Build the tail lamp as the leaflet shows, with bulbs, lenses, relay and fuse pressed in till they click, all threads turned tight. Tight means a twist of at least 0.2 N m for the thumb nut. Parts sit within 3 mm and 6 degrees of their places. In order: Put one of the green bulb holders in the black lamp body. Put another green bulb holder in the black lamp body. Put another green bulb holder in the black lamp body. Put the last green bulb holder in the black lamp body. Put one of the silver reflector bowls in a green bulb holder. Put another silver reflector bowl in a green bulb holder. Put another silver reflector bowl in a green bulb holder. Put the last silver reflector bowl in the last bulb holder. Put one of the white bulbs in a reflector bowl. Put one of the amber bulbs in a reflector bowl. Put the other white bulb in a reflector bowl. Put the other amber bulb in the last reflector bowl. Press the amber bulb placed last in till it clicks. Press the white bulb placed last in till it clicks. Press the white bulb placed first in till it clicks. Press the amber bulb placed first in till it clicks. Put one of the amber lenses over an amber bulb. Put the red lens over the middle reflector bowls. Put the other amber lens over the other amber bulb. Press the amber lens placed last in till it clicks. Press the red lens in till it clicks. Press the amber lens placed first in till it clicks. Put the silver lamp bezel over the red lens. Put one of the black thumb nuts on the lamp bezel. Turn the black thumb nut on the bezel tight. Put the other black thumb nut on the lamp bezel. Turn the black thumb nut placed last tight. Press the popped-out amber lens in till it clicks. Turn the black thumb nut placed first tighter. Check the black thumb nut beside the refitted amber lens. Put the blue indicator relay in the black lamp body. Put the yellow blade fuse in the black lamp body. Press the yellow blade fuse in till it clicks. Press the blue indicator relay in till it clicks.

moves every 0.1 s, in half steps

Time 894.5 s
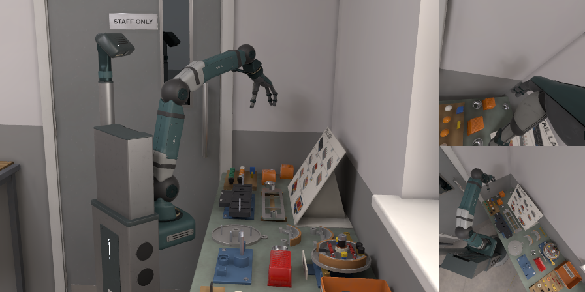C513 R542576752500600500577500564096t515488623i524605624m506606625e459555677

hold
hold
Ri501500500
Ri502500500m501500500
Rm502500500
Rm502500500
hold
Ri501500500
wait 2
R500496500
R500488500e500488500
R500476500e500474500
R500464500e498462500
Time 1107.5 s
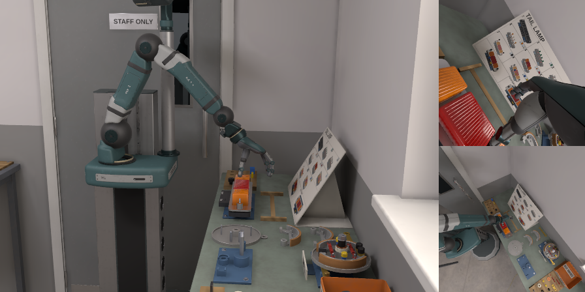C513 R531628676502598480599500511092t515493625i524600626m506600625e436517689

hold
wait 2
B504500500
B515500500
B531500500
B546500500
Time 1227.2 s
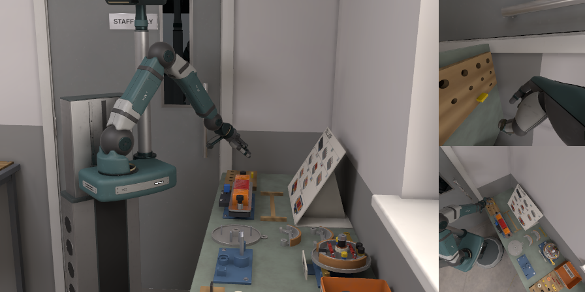C513 R528629756571570493509501600025t515519624i515575625m506544574e446524691

R500500498 B500500520
B500500509
R500500498
hold
hold
R500498500
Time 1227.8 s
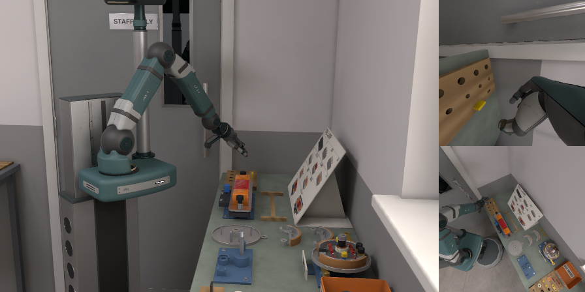C513 R526629759571570494506501600025t515519624i515575625m506544574e445524693

hold
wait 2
R504492501
R512488504
R523508508500502498500
R531536511502502498500
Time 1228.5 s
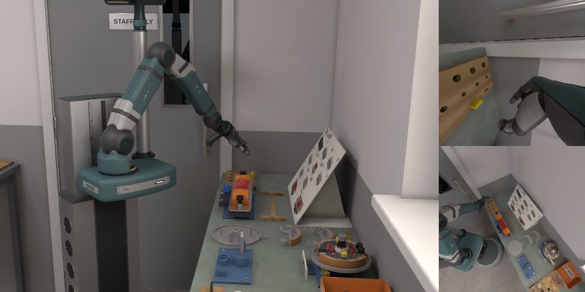C513 R528628760572569494507501600025t515519624i515575625m506544574e446524693

R531562511502502498500
R523570508
R512560504
R504540503
R500520500
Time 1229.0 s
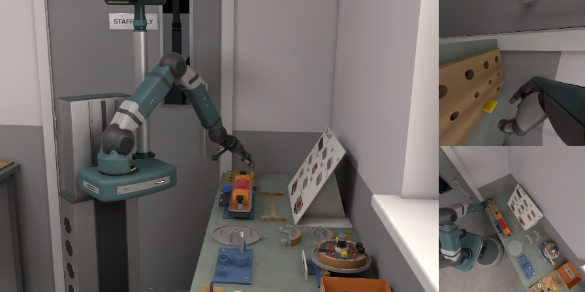C513 R533643761572569494508500600025t515519624i515575625m506544574e455534700

hold
R498500500500500500500
hold
R500502500
R500510500
R500518500
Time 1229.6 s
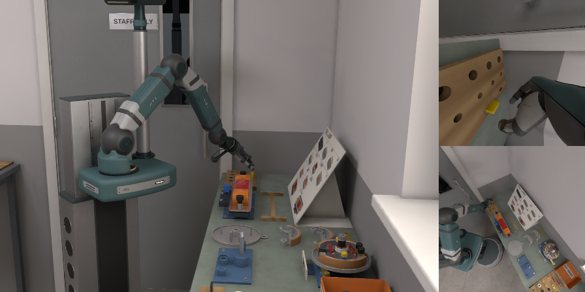C513 R533645761572569494508500600025t515519624i515575625m506544574e456535701

R498530500
R498536500
R500532500
R500522500
hold
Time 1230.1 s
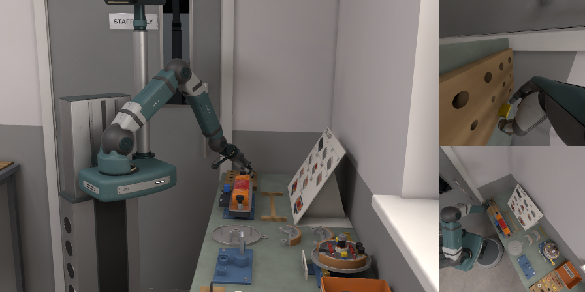C513 R533652761572569494508500600025t515519624i515575625m506544574e459539704

R498504500
hold
R500500500
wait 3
R500498498
hold
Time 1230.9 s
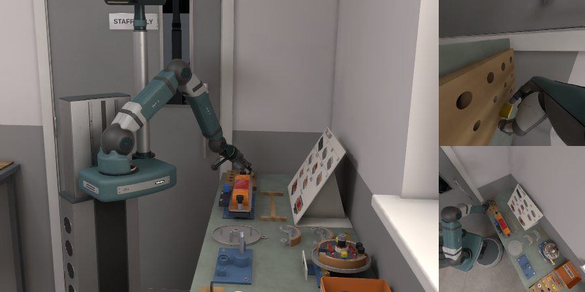C513 R533653761572569494508500600025t515519624i515575625m506544574e459540704

hold
hold
Rt500504500i500496500
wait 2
Rt500503500i500496500
Rt500503500
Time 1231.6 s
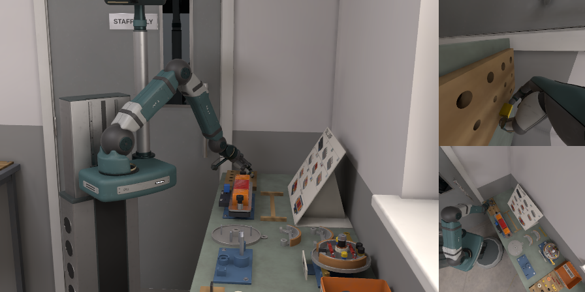C513 R533653761572569494508500600019t515523624i515571625m506544574e459539704

Ri500496500
Rt500503500i500496500
Rt500503500
Rt500499500i500501500
Rt501507498i501492498m500500499
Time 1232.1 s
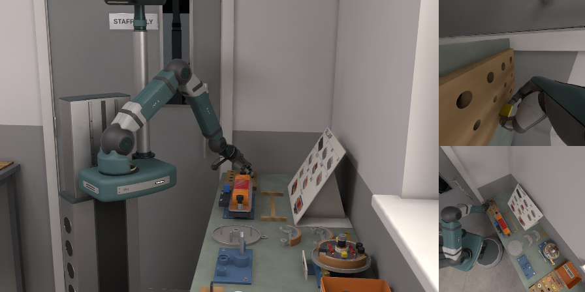C513 R533653761572569494508500600016t515525624i515568625m507544574e459539704

Rt502517496i503483495m500500497
Rt503524493i504477492
R500492500m500500497
R500480500i503477492m500500497
R498470500m500500497
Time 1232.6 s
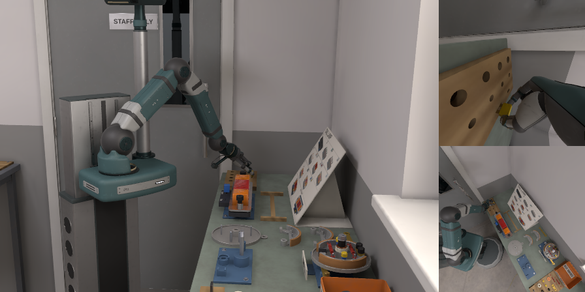C513 R533650761572569494508500600012t515528624i517565625m507544569e459538703

R496462497m500500497
R487454492m500500497
R473448479
R455440464t503523492m500500497
R441438452
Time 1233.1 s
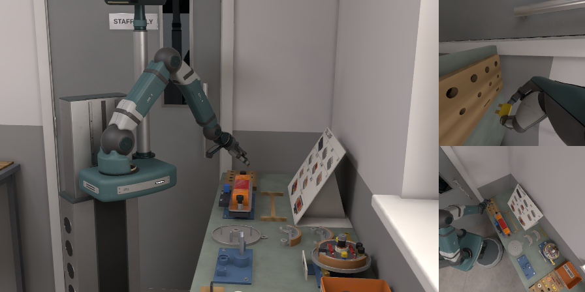C513 R526637756572569494508500600012t515528624i517565625m507544565e451528697

R438440449
R443448454m500501498
R456458462
R468472474
R482484485498500502500
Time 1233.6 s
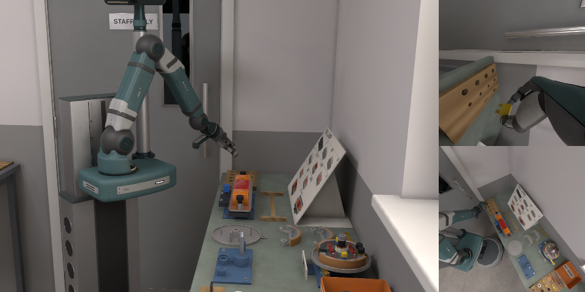C513 R514626746572569495508500600013t515528624i517565625m507545563e437517685

R493494493
R500498498500500500500
hold
hold
B500500497
B500500490
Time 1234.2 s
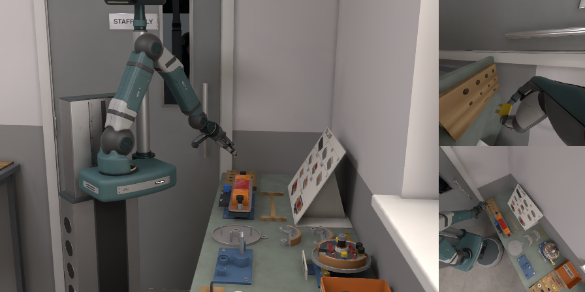C513 R514625746572569494508500600013t515528624i517565625m507545563e436517684

B500500478
R500500498t504522493 B500500465
B500500453
R500500498 B500500444
R500498498 B500500436
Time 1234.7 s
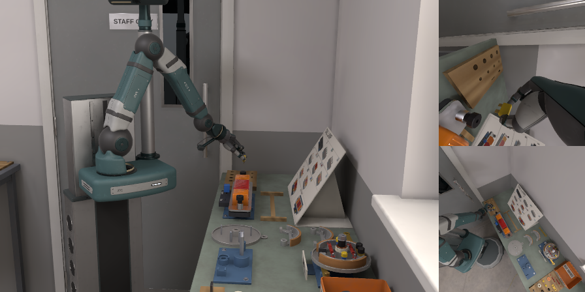C513 R524625727570569483523500597013t516528624i517565625m507545563e437517679

B500500429
R500500498500500500500 B500500423
B500500420
B500500419
B500500419
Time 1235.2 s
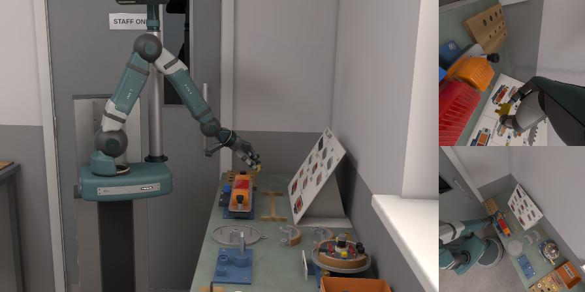C513 R534625690563569464550500587013t516528624i517565625m507545563e437517669

B500500421
B500500425
B500500431
B500500438
B500500447
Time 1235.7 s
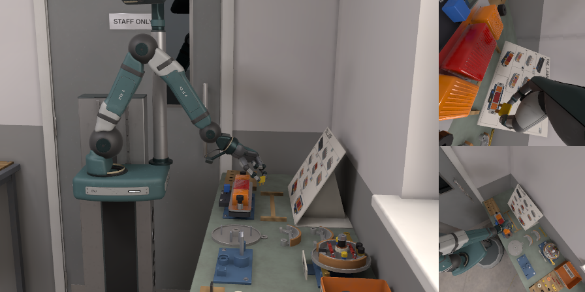C513 R534625656552569449570500571013t516528624i517565625m507545563e435517659

B500500458
R500498502 B500500469
B500500481
R500500502 B501500492
B507500499
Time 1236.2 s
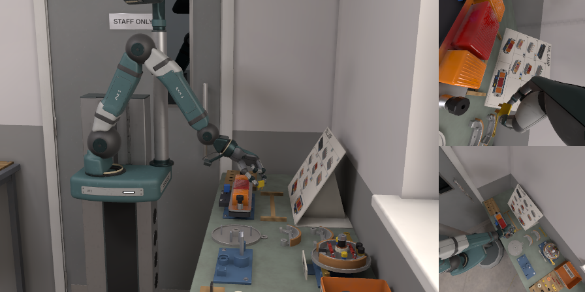C513 R533625645547569445575500566013t517528624i517565625m507545563e433517656

B519500501
B533500501
B545500501
B554500500
B560500500
